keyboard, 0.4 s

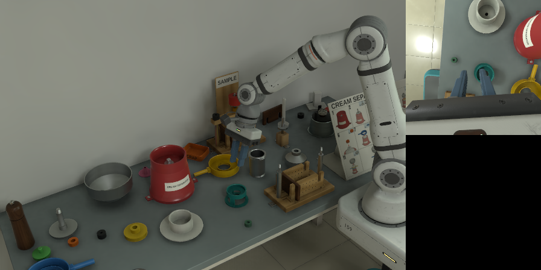R 58 866 1260, -23 95 -21, -66 0 75, 23. Base. Camera 1065, -3 52 85, 100 6 0

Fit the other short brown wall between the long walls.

B -20 0 0.0
